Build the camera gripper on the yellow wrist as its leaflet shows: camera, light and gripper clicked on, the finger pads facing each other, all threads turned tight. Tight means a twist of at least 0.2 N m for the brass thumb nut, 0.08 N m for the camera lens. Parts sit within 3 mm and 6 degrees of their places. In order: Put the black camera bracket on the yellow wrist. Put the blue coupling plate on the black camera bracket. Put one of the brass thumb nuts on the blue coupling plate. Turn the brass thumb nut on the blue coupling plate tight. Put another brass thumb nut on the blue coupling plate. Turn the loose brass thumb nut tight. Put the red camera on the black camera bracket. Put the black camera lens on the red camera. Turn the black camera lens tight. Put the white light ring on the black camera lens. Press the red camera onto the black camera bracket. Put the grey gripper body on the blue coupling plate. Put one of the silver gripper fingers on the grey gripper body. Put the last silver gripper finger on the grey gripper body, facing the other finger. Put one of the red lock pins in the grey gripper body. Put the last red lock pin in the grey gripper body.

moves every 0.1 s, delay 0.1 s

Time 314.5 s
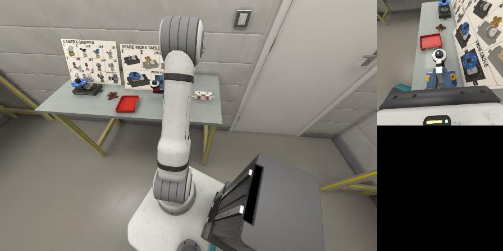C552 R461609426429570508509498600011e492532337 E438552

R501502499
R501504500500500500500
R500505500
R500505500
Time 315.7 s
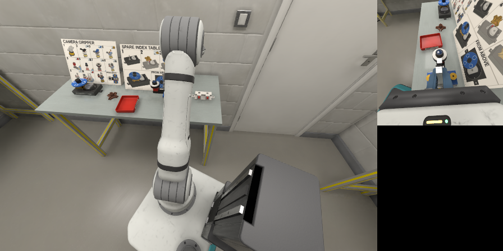C552 R462609426429570508509498600011e493532337 E438552

R500497500
hold
hold
hold
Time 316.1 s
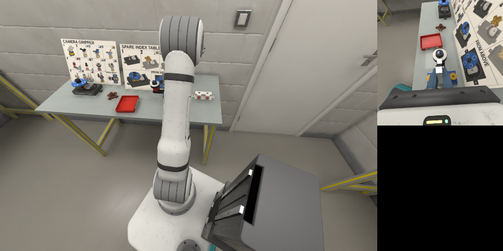C552 R462609426429570508509499600011e492532337 E438552

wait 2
R500499500500500503500
R500498501501500506500
R500498501501500508500
R500498501501500508500
hold
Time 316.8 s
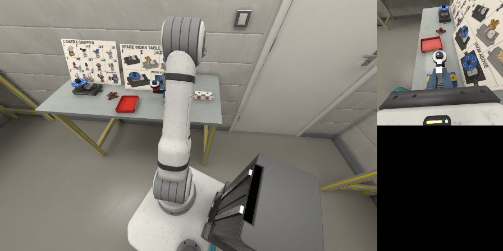C552 R462608426426566508509498600011e494533338 E438552

R500499500500500502500
hold
hold
hold
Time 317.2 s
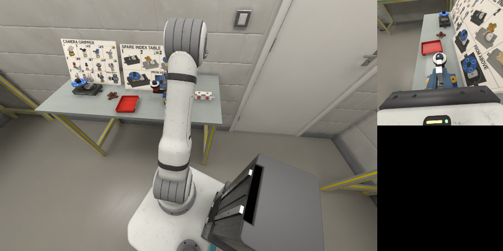C552 R462608426422562508510499600011e495533338 E438552

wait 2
R500501499500499500500
R499502499
R499504500
R500504500
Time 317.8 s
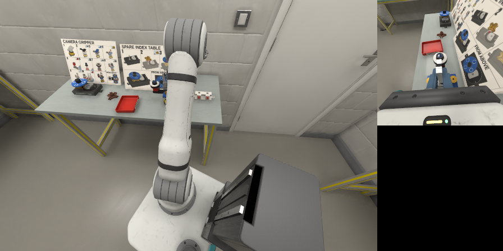C552 R461608426422562508509499600011e495534339 E438552

R500505500
R500505500
hold
hold
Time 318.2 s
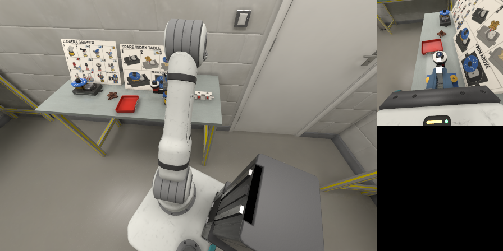C552 R462610426422562508509499600011e495534339 E438552

hold
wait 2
R499502499
R499505499
R499507500
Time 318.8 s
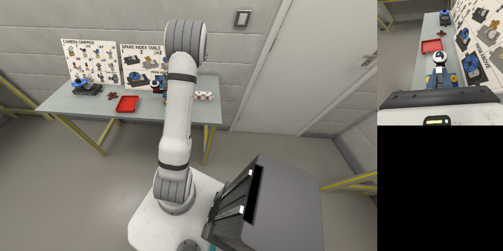C552 R461611426422562508509498600011e495534339 E438552

R499507500
R499507500
R499506500
R499504500
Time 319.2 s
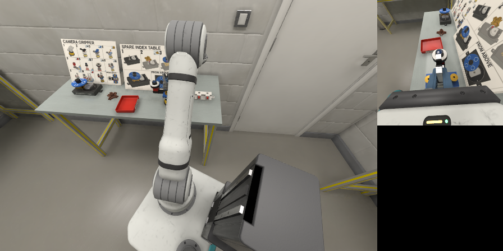C552 R461614426422562508509499600011e495535340 E438552

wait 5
R499501500500500500513
hold
hold
hold
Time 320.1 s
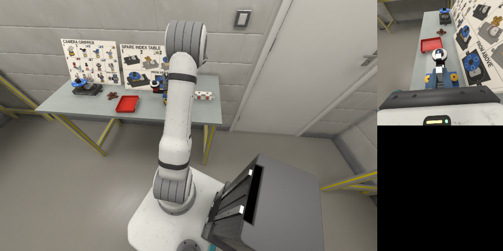C552 R461614426422562508509499600015e495535341 E438552

R501498500
R504492500
R508484499
R511477499
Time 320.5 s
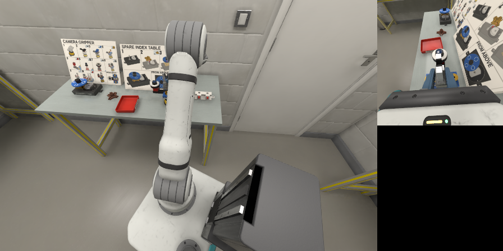C552 R462613426422562508509499600024e495535340 E438552

R512473500501500500500
R510470506504501500500
R507468511508503501511
R503471517510507504500
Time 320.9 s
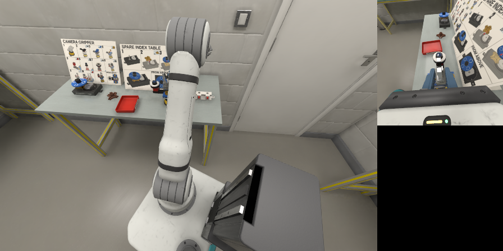C552 R466604426422562509509497600024e496532337 E438552

R502478520511511506500
R504483522512514507500
R507484521511515507500
R511485521510515506500
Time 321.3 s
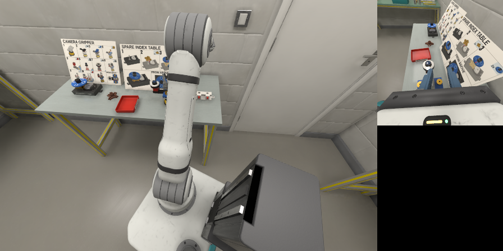C552 R468592434420553530524482596035e496530332 E438552

R514486520510516506500
R517487519509517505500
R520488517508517505500
R522489516507517504500
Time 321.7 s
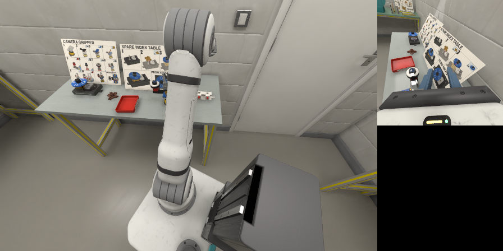C552 R473586443426541553546473584035e497527328 E438552

R525491514506518503500
R527492511505519503500
R530494509504519503500
R533498506503519503500
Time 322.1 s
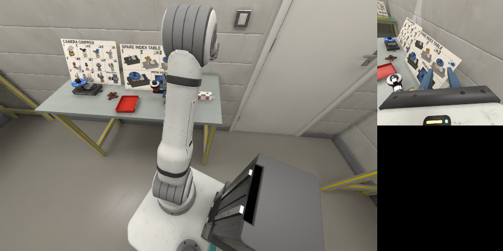C552 R482583448438532571565469570035e497525324 E438552

R534500504501519503500
R534504501500519503500
R535508498499519502500
R536513495497519502500
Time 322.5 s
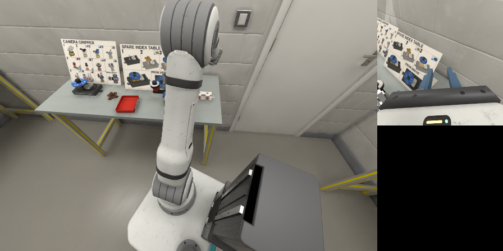C552 R497582450461527588584472546035e497524321 E438552

R535516491496519503500
R533523488494518504500
R532529485493517504500
R529535482491516504500
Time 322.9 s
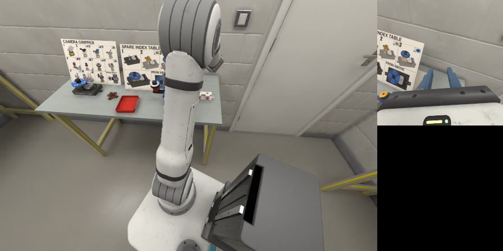C552 R510588448481531593594476526035e497522318 E438552

R526541479490515505500
R520546478490513506500
R514550478490511506500
R509553478489509506500
